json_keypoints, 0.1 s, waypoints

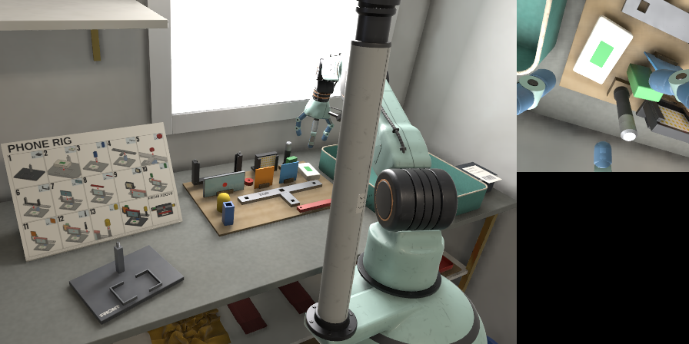R 653 -256 156, 6 3 -100, 12 99 4, 88, tips 0 -52 147, 45 26 146, -45 26 146. Base. Camera -467 620 772, 75 -45 -48, -47 -88 8
{"arm": {"points": [645.4, -259.6, 276.1, 646.8, -309.4, 154.4, 659.6, -202.4, 158.5], "thumb": [0.0, -52.3, 146.7], "index": [44.8, 25.8, 146.5], "middle": [-44.8, 25.8, 146.5]}, "base": [0.0, 0.0, 0.000]}

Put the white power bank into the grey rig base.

{"arm": {"points": [643.4, -253.8, 236.2, 645.3, -303.9, 114.5, 658.7, -196.7, 118.6], "thumb": [0.0, -51.6, 146.7], "index": [45.0, 26.0, 146.5], "middle": [-45.0, 26.0, 146.5]}, "base": [-0.2, 0.0, 0.000]}
